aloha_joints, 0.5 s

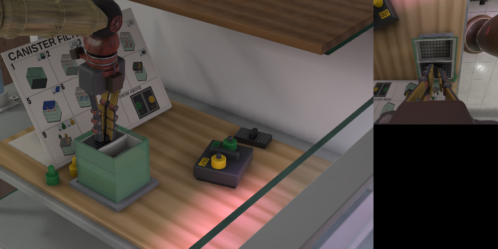R joints -18 10 13 85 7 70 93, 574 213 997, 0 12 -99, -97 -23 -3, 11. Torso joints 21. Base. Camera 23 -817 1681, 53 69 -50, 79 -61 0
[-0.317, 0.167, 0.229, 1.487, 0.122, 1.220, 1.618, 0.08, 0.021, 0.000, 0.000, 0.000]

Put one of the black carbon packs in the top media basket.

[-0.316, 0.167, 0.241, 1.500, 0.124, 1.194, 1.614, 0.00, 0.021, 0.000, 0.000, 0.000]
